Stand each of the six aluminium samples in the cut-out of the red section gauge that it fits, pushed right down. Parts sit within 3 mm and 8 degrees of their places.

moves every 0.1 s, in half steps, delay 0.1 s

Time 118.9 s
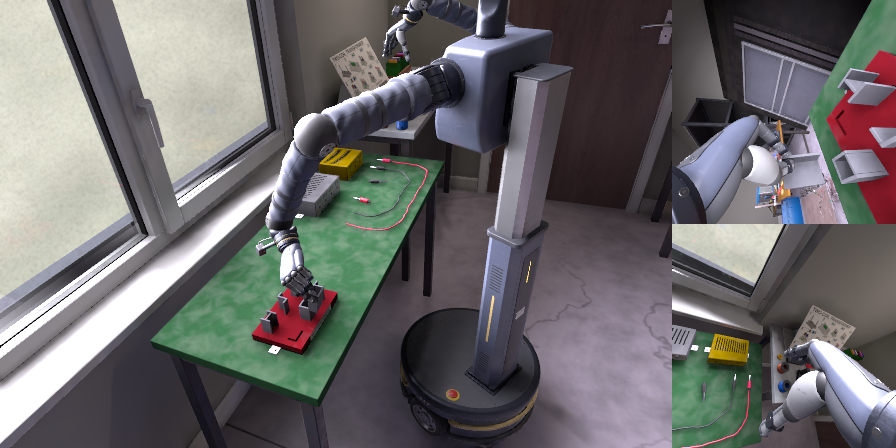C533 R552600678500600500438500578096t515488623i521606624m504606625r487607622l472604602e640584675 L470692455563572469530515594000t516462624i518448626m507455562r490457556l478458551e484592474

L434534470492510483500
L464556488494508493500
L486558498496504498500
L497544501
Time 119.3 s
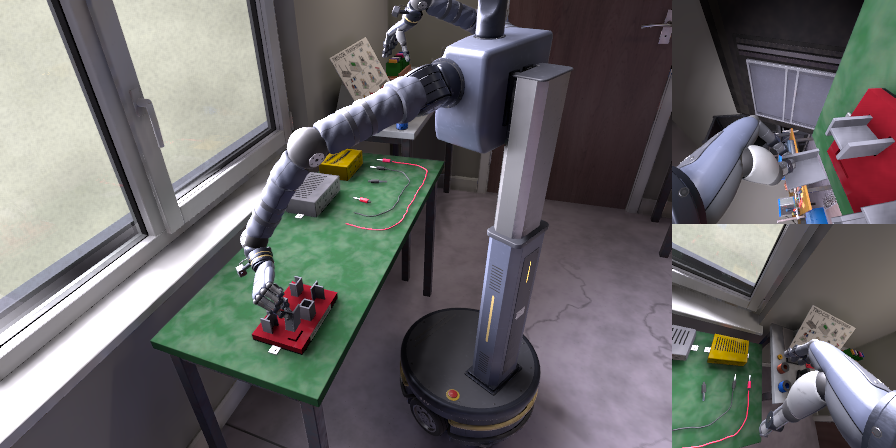C533 R552600678500600500438500578096t515488623i521606624m504606625r487607622l472604602e640584675 L456698447569561461537516591000t517462624i518448626m507455562r490457556l478458551e478605488

L502524501500502500500
hold
hold
hold
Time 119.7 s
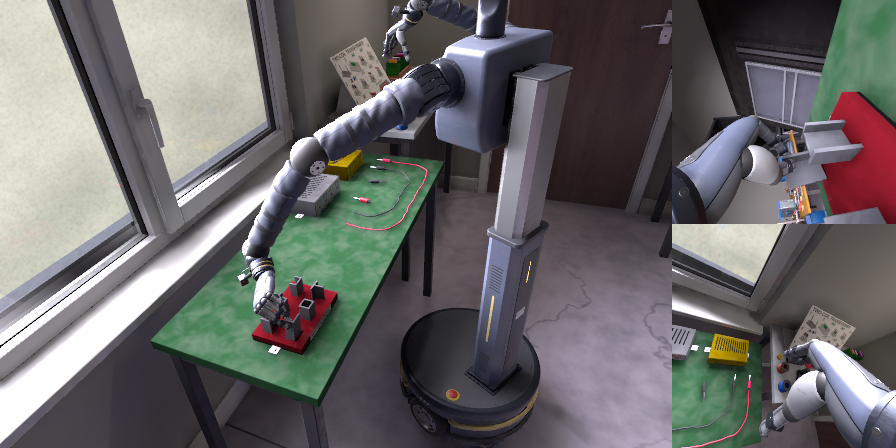C533 R552600678500600500438500578096t515488623i521606624m504606625r487607622l472604602e640584675 L455704447569560460538517591000t517462624i518448626m507455562r490457556l478458551e478612493

hold
L500500500503504497500
L498500499510506493500
L498500499510506492500
L500500500510506492500
